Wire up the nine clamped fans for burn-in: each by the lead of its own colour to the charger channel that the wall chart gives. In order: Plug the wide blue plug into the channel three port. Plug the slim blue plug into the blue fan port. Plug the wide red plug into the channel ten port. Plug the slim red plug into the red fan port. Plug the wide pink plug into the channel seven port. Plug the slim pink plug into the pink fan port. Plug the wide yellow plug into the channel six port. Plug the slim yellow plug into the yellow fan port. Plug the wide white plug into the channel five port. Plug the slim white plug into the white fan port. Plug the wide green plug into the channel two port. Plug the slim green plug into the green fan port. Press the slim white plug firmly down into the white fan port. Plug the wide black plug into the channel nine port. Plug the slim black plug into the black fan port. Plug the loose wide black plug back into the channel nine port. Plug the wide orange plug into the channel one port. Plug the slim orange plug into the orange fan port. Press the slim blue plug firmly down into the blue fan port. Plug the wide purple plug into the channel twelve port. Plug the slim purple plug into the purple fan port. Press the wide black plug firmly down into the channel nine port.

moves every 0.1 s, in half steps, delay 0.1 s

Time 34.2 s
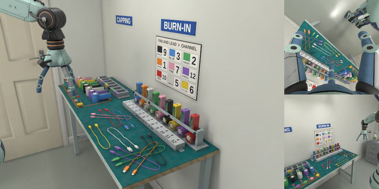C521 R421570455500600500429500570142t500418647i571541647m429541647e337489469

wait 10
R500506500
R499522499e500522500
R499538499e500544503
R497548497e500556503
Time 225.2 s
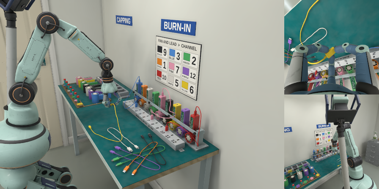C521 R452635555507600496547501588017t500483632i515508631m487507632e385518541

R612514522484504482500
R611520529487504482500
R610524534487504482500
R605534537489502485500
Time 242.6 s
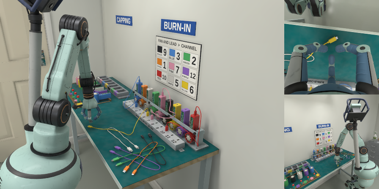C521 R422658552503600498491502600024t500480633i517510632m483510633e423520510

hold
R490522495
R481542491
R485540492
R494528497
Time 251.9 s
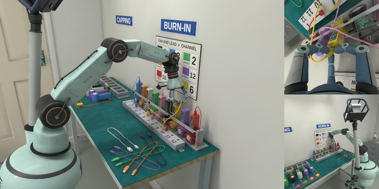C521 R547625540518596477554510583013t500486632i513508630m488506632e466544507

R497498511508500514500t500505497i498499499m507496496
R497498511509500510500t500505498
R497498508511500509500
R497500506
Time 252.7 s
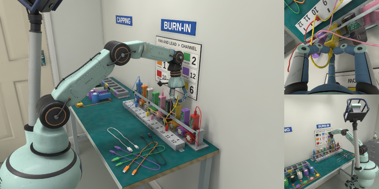C521 R546624543508599485553509585011t500486632i511506629m488507633e469548507

hold
Rt500506497i499499499m508493494
Rt500508495i496497497m510491492
R501504501i495497497m511491491
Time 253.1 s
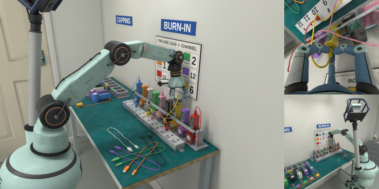C521 R546624543508599485553509585011t500486632i510506628m488507633e469548507

R501504501500494500500
R500506503500490500500i499499499
R497506503500496500500
R496506501500504500500
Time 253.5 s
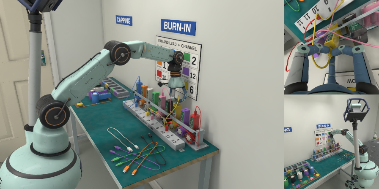C521 R547625543509599485550509586007t500486632i506504626m489508633e469547506

R496508501501512501500
R497508503501514501500
R500510503499506501500
R500510503499494501500
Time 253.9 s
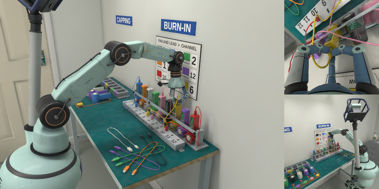C521 R546625543507599485556508583008t500486632i507504626m489508633e470548506

Ri499500500m510489492
hold
hold
R500510503500496500500t500512493i494497496m515487487
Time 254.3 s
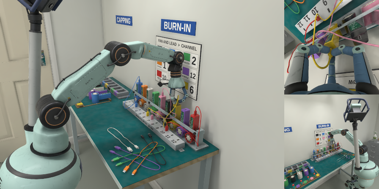C521 R546625543508599485553509584008t500486632i507504626m489508632e470548507

R500512503500492500500t500514491i492496493m517486484
R498512504i492496494m517485484
R498512504
R498512504501506501500
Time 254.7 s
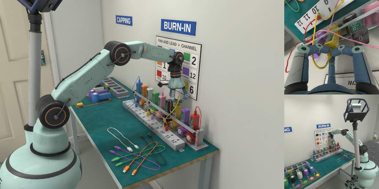C521 R547626543508599485550509586007t500486632i506503625m488507632e470548506

R497514506501512501500
R497514506
R497514506500498500500
hold
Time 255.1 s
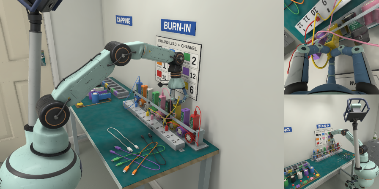C521 R547626543508599485554508584007t500486632i505503625m488507632e470548506

R497510506t500511493i496498497m514489488
Rt500504498i499500500m506496497
Rt500499500i501501501m500501500
Rt500497500i503502501m498502500
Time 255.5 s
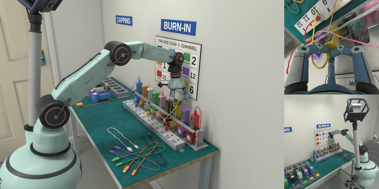C521 R546626543508599485553508584007t500486633i505502624m488506633e470548506

Ri504502501m497502500
Rm498501500
Ri501501500
Ri502501502
Rt500499500i504502504
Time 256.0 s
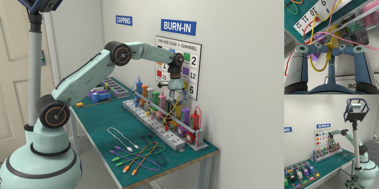C521 R546627543508599485553508584013t500483633i508505625m485508633e470548507

R503494497i505503505
R503486494i505503505
R506478492507498505500
R507472490514496506500t500506500i498499502m505497500
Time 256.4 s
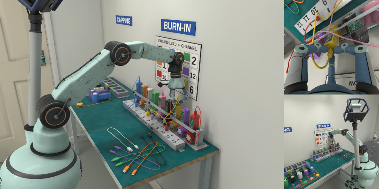C521 R546625543507599486553508585018t500482633i514508631m485508633e470548506

R509472489515498508500
R506478492512498508500t500505500i496498501
R503490494t500505500i496498500m505497500
Rt500505500i495497500m505497500
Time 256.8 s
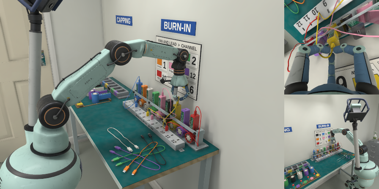C521 R548620541502600496551502586008t500488633i511506633m490506633e471546502

Rt500505500i495497500m505497500
Rt500505499i500500499m505497499
R498502504t500500499m505497499
R495504507m505497499
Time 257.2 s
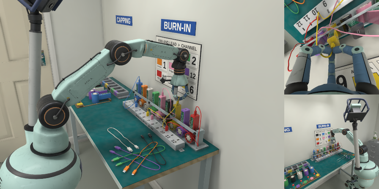C521 R548620541502600496551502586001t500492634i510506634m495504634e471546502

R495506507t500505497i494496496m505497496
R497510506i493496496
R498512504t500506497m503498496
R499516501t500506497i492495496m504497496
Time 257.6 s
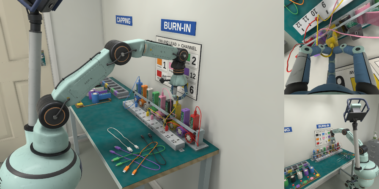C521 R547620542502600496551502586000t500492633i510507633m497503632e470546503

R500518500t500506496i492494495m505496496
R501518499t500507496i491494494m506496495
R503518497
Rt500508495i490493493m507495494
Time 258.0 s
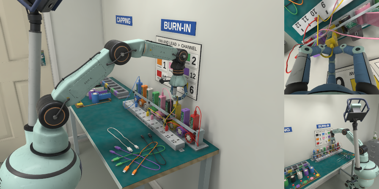C521 R547621542503600496551502586000t500492632i510507633m496503632e470546503

hold
Rt500509495i488492492m509494493
hold
Rt500510494i487491491m510493492
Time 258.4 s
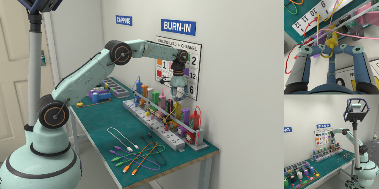C521 R547622542502600496551502586000t500492632i510507632m496503632e471546503

hold
R501512499t500511493i486490489m511492490
R503514497
Rt500512492i484490488m513492489
hold
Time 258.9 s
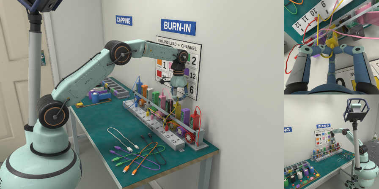C521 R547622542503600496551502586000t500492632i510507633m496503632e471546503

Rt500512491i483489487m514491487
hold
Rt500513491i483488486
R501510499t500507494i488492490m508494491
R501506499t500496499i499498497m496501498
R501502499500500500500t500487502i508503500m487507501
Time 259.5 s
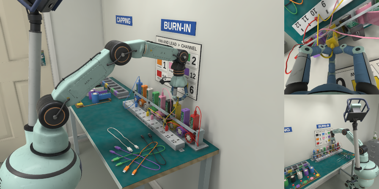C521 R547622542502600496551502586000t500492632i510507633m496503632e471547503

R500498500t500487501i509504501m485508502
R499494499t500488501i509504502
R497490500t500496500i504502501m495503501
R497476503t500500499
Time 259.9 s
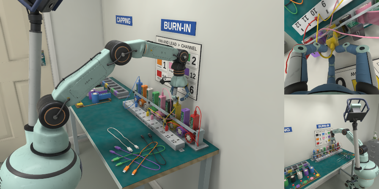C521 R547621542502600496551502586022t500480633i516510632m485509632e471546502

R490460504t500502500
R469444499
R444436486
R416448468
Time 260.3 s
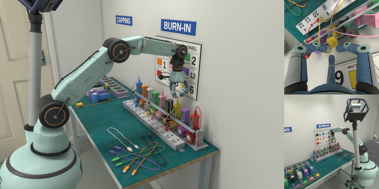C521 R546615542502600496551502586027t500479633i519511633m482511633e467542501

R402468452
R399482435501500501500
R416490420
R448494399
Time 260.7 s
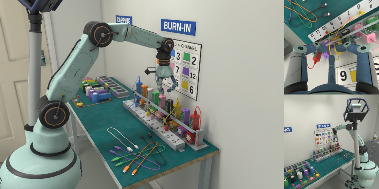C521 R525605532503600497551501586026t500479633i519511633m482511633e450523492

R482496386500500503500
R512498380501502504500
R533500380
R540500384500500503500
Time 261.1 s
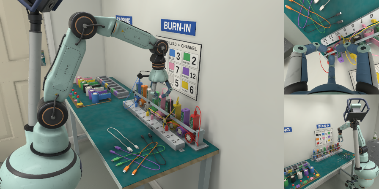C521 R518604512503600498551500586026t500479633i519511633m482511633e440515481

R543500382
R543500382
R543502382500500500500
R540502384
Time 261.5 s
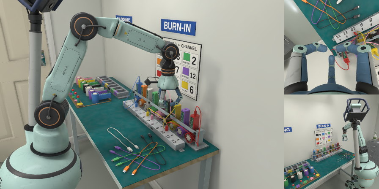C521 R527604483501600499551500586026t500479633i519511633m482511633e444516476

R542502380
R542500386499500501500
R540500387
R537500398500500500500
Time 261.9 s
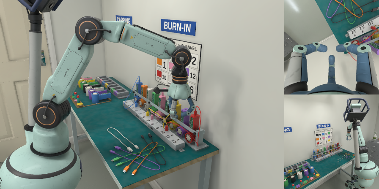C521 R536604458500600500551500586026t500479633i519511633m482511633e452520469

R529500416
R521502437
R516502455
R509500478
